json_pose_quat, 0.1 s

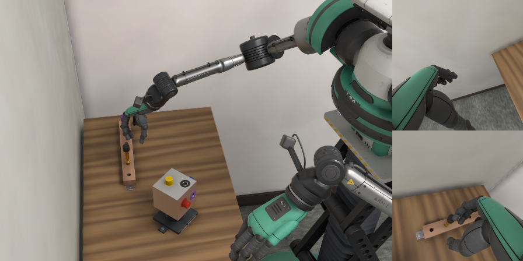R 573 -375 972, 12 25 -96, 58 -81 -14, 33, tips 15 23 125, 23 71 125, 7 71 125, -10 41 66, -21 40 59. L 486 295 1241, 0 -1 -100, -100 -5 0, 96, tips 15 12 123, 21 -106 124, 4 -106 125, -13 -107 122, -28 -104 102. Base. Camera 819 812 2076, -26 -70 -67, -94 35 1
{"right": {"position": [0.573, -0.375, 0.972], "rotation": [0.103, -0.945, -0.295, -0.098], "gripper": 0.033, "thumb": [0.015, 0.023, 0.125], "index": [0.023, 0.071, 0.125], "middle": [0.007, 0.071, 0.125], "ring": [-0.010, 0.041, 0.066], "little": [-0.021, 0.040, 0.059]}, "left": {"position": [0.486, 0.295, 1.241], "rotation": [0.003, 0.726, -0.688, 0.000], "gripper": 0.096, "thumb": [0.015, 0.012, 0.123], "index": [0.021, -0.106, 0.124], "middle": [0.004, -0.106, 0.125], "ring": [-0.013, -0.107, 0.122], "little": [-0.028, -0.104, 0.102]}, "base": [0.000, 0.000, 0.000]}

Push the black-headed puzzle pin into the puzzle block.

{"right": {"position": [0.589, -0.389, 0.968], "rotation": [0.046, -0.939, -0.338, -0.046], "thumb": [0.015, 0.022, 0.125]}, "left": {"position": [0.486, 0.295, 1.240]}}
